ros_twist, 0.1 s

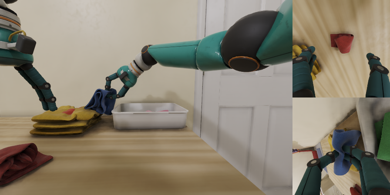R 720 160 915, 28 75 -60, -15 -59 -80, 5, tips 0 -12 144, 12 9 145, -12 10 145. L 423 266 900, 1 0 -100, -93 36 -1, 126, tips 0 75 145, 12 -73 147, -12 -73 147. Base. Head 0 6. Camera 185 0 949, 99 0 -10, 0 -100 0

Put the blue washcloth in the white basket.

right_twist: {linear: {x: 0.013, y: -0.076, z: -0.029}, angular: {x: 0.08, y: -0.08, z: 0.07}}
right_gripper: {position: 0.000}
right_thumb: {thumb_x: 0.000, thumb_y: 0.000, thumb_z: 0.000}
right_index: {index_x: 0.000, index_y: 0.000, index_z: 0.000}
right_middle: {middle_x: 0.000, middle_y: 0.000, middle_z: 0.000}
left_twist: {linear: {x: 0.000, y: 0.000, z: 0.000}, angular: {x: 0.00, y: 0.00, z: 0.00}}
left_gripper: {position: 0.126}
left_thumb: {thumb_x: 0.000, thumb_y: 0.000, thumb_z: 0.000}
left_index: {index_x: 0.000, index_y: 0.000, index_z: 0.000}
left_middle: {middle_x: 0.000, middle_y: 0.000, middle_z: 0.000}
cmd_vel: {linear: {x: 0.000, y: 0.000}, angular: {z: 0.00}}
head: {pan: 0.00, tilt: 0.00}
